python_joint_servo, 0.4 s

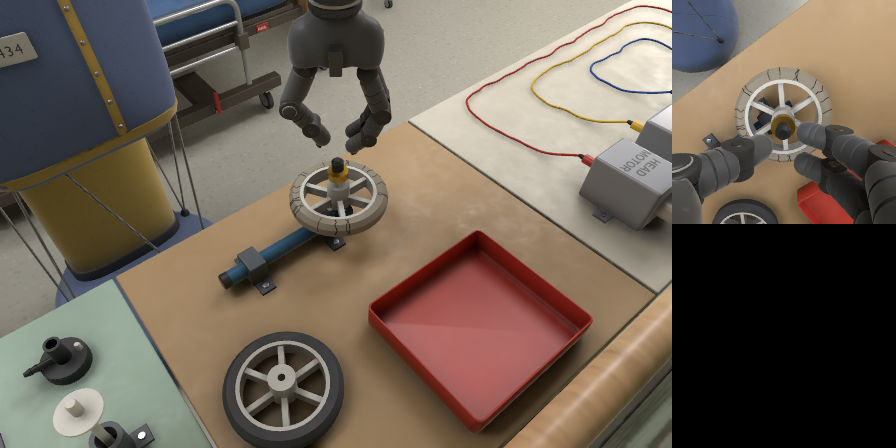R joints 127 0 -103 101 -69 34 143, 607 226 942, -1 0 -100, 65 76 0, 19, tips 0 -22 173, 15 20 175, -15 20 175. Torso joints 456. Camera 1031 -122 1384, -52 41 -75, 64 77 -2
arm.servo_j([2.210, 0.003, -1.804, 1.755, -1.212, 0.589, 2.489])
arm.gripper.move(0.019)
arm.move_thumb(0.000, -0.022, 0.173)
arm.move_index(0.015, 0.020, 0.175)
arm.move_middle(-0.015, 0.020, 0.175)
torso.move(0.456)

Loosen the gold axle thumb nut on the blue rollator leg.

arm.servo_j([2.204, 0.001, -1.798, 1.754, -1.220, 0.583, 2.525])
arm.gripper.move(0.038)
arm.move_thumb(0.000, -0.031, 0.176)
arm.move_index(0.015, 0.029, 0.178)
arm.move_middle(-0.015, 0.029, 0.178)
